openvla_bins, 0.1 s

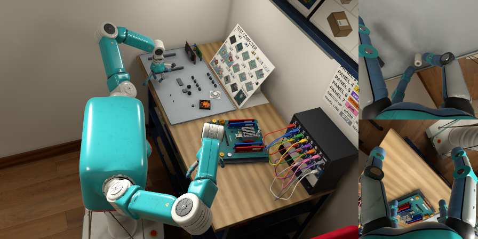R 101 195 1304, -5 68 73, -35 -70 62, 126, tips 0 -73 123, 72 0 123, 0 72 123, -72 0 123. L -124 -233 1956, -5 67 74, 68 57 -47, 24, tips 0 19 123, 95 0 110, 0 -18 123, -96 0 109. Base. Camera 1326, 5 -68 -73

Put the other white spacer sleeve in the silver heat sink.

128 128 128 128 128 128 255 128 128 128 128 128 128 128 128 128 128 128 128 128 128 128 128 128 128 48 128 128 128 128 128 128 128 128 128 128 128 128 128 128 128
